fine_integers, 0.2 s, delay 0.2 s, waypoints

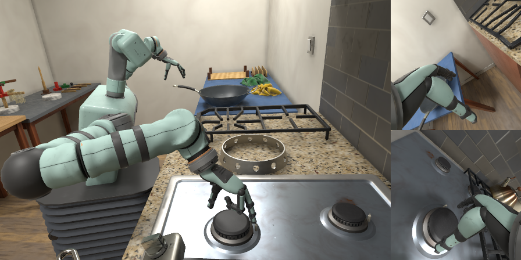R 364 -527 169, 0 0 -100, 74 -67 0, 61, tips 13 -11 103, 13 89 103, 6 36 63. L 339 446 282, 0 0 -100, -100 0 0, 81, tips 13 10 103, 18 -89 104, 3 -90 105. Base. Camera 245 -961 547, 12 92 -38, 98 -16 -7
36400,-52726,16939,-28703,-12724,-13,6054,1298,-1061,10312,1289,8882,10344,557,3624,6260,33875,44607,28186,22189,-22215,-8,8060,1269,1034,10331,1783,-8904,10426,343,-8953,10525,0,0,0

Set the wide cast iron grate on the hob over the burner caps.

36389,-52713,18369,-28702,-12723,-15,6143,1306,-1052,10264,1291,8980,10344,560,3627,6185,33864,44619,29645,22195,-22219,1,8060,1269,1034,10331,1783,-8904,10426,342,-8953,10525,-3,5,5
